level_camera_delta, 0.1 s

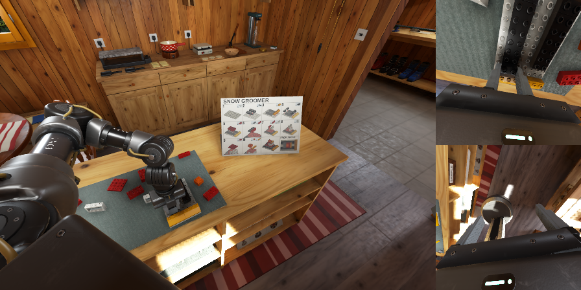R 462 309 135, 0 100 0, 88 0 -47, 110. L -175 641 350, 0 100 0, 88 0 48, 30. Base. Head 28 42. Camera 690, 0 67 74, 100 0 0

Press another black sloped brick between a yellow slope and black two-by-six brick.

R500500500 L500509500500500500490 B500500500 E499500
